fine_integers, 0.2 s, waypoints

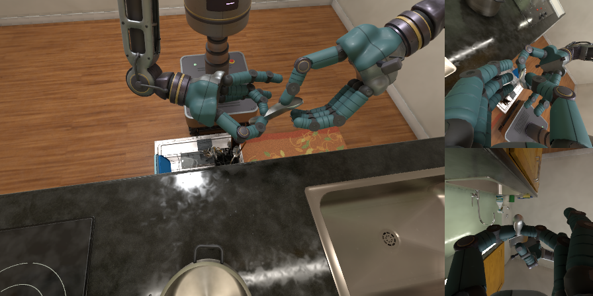R 852 23 1002, 32 92 -23, -95 32 -6, 9, tips 0 -23 206, 37 124 232, 0 15 210, -37 124 232. L 872 79 1067, 15 -77 -61, -63 -55 54, 29, tips 0 30 232, 37 -27 235, 0 -27 235, -37 -27 235. Camera 1180 -171 1499, -44 9 -89, 15 99 3
85177,2281,100177,-11319,14991,8289,912,0,-2251,20634,3685,12406,23243,0,1491,20991,-3685,12443,23188,87246,7856,106746,21806,-7008,5444,2934,0,3027,23177,3685,-2745,23468,0,-2737,23468,-3685,-2737,23468

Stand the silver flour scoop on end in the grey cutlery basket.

85162,2303,100215,-11320,14987,8288,0,0,-1010,19989,3685,12405,23241,0,-663,19634,-3685,12417,23199,87190,7981,106738,21806,-7005,5446,2890,0,2948,23169,3685,-2586,23471,0,-2600,23468,-3685,-2600,23468
